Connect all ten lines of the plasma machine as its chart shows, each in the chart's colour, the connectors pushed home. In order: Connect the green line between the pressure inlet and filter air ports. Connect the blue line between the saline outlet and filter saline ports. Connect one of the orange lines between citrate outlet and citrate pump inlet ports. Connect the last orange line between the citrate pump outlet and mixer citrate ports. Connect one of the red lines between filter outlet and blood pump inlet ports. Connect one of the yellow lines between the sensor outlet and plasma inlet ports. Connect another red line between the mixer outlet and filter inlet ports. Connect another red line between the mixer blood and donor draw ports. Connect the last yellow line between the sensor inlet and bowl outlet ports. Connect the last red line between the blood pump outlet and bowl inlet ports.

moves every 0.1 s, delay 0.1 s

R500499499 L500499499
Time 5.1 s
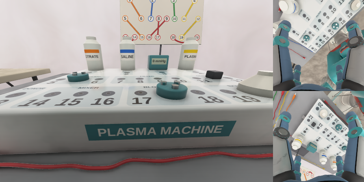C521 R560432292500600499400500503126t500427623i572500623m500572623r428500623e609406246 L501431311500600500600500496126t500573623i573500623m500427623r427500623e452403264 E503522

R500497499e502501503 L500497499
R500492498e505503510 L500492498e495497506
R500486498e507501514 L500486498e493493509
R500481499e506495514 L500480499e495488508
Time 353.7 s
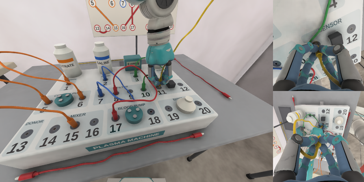C540 R544476307494596527446519418006t500490619i510500620m500509619r491500619e612410261 L522546318519598496580487558006t500509621i510500621m500490621r491500620e450464297 E500541

L500504499
R500499500
hold
hold
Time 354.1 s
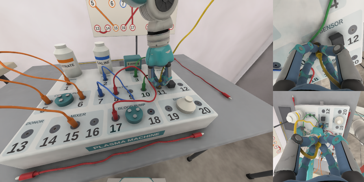C540 R544476307494596527446519418006t500490619i510500620m500509619r491500619e612410261 L522547318519598496580487558006t500509621i510500621m500490621r491500620e450465297 E500541

L501504499
L500507499
L500511500
L500514500
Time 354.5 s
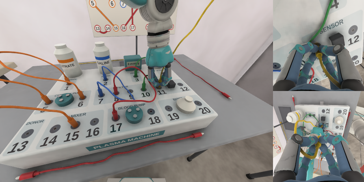C540 R544476307494596527446519418006t500490619i510500620m500509619r491500619e612410261 L522548319519598497580486558006t500509620i510500620m500490621r491500620e450466297 E500541

L500513500
L500511500
hold
L500509501
L500505501
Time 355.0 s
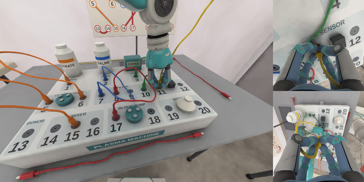C540 R544476307494596527446520418006t500490619i510500620m500509619r491500619e612410262 L522549319519598497580486558006t500509620i510500620m500490620r491500620e451467297 E500541

L500503501
L500502501
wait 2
Lt500472474i462500458m500539458r538500459
Lt500485489i476500481m500524481r524500482
Lt500505500i501500499m500499499r499500499
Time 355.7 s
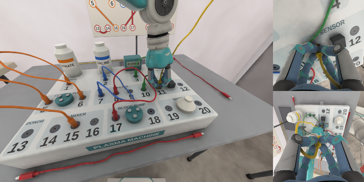C540 R544476307494596527446519418006t500490619i510500620m500509619r491500619e612410261 L522549319519598496581487558006t500509620i510500620m500490621r490500620e451467297 E500541

Lt500512503i512500503m500489503r488500503
Lt500513503i513500503m500487503r487500503
Li514500503m500487503r487500503
L500499499t500503501i511500502m500494501r495500501
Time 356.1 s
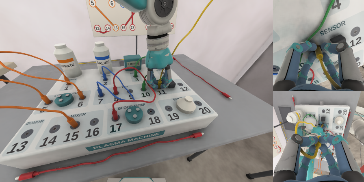C540 R544476307494596527446519418006t500490619i510500620m500509619r491500619e612410261 L522549319519598496580487558023t500519623i517500622m500482622r482500622e451467297 E500541

Lm500496501r499500500
L498497499t500499500
L496493500m500498501r501500500
R500499499 L492484501m500500501r501500500
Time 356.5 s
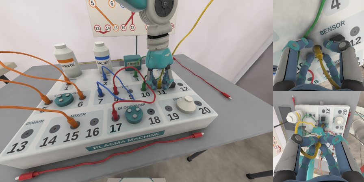C540 R544476307494596527446519418006t500490619i510500620m500509619r491500619e612410261 L522549319519598496580487558032t500522623i524500623m500477623r477500623e450467297 E500541

L486473502i501500501m500501500
R500499499 L479463503i497500500
R499501501 L474456504i496500500m500501499
R497506508 L472455503i495500499
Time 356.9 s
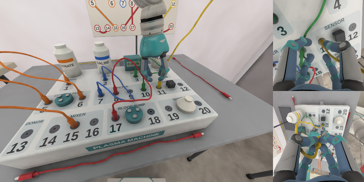C540 R544477307494596527446519418006t500490619i510500620m500509619r491500619e612410261 L516539320519598496580486558031t500522623i527500624m500478624r478500623e443459298 E500541

R494514516499500499500 L473456500i496500499e473470497
R490523524498500499500 L473464498e473473495
R488529531498500499500 L471475495
R487532535497500499500 L472488494
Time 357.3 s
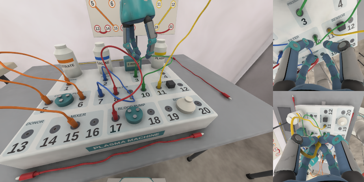C540 R542483314495597525446518418006t500490619i510500620m500509619r491500619e607412268 L504521320519598497580486558030t500522623i522500623m500478623r478500623e430446297 E500541

R487533535497500499500 L477497495
R489534533498500499500e474520528 L486501496
R491537528498499499500 L494500498
R492540523498499499500
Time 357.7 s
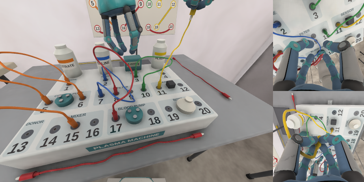C540 R536499329497598520446515417006t500490619i510500620m500509619r491500619e596421281 L494518318519598496580486558030t500522623i522500623m500478623r478500623e420443295 E500541

R493544519498500499500
R493546517498500499500
R494546515498500498500
R496543513498500499500
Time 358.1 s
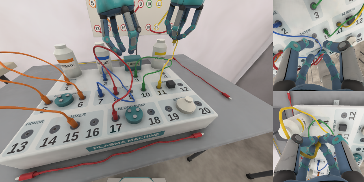C540 R533518338498599516447513416006t500490619i510500620m500509619r491500619e587433291 L494518318519598496580486558030t500522623i522500623m500478623r478500623e420443295 E500541

R497539510499500499500
R498533506
R498526502500500500500
R500519500
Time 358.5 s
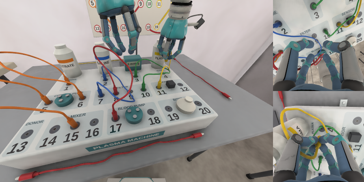C540 R531537343500599514447512416006t500490619i510500620m500509619r491500619e581446297 L494518318519598496580487558030t500522623i522500623m500478623r478500623e420443295 E500541

R500513499
R500506499
hold
hold
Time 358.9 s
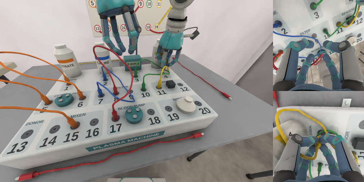C540 R531543343500599514447511416006t500490619i510500620m500509619r491500619e580451298 L494518318519598496581487558030t500522623i522500623m500478623r478500623e420443295 E500541

hold
R499502499
R499506498500500499500
R499508498
R499507499
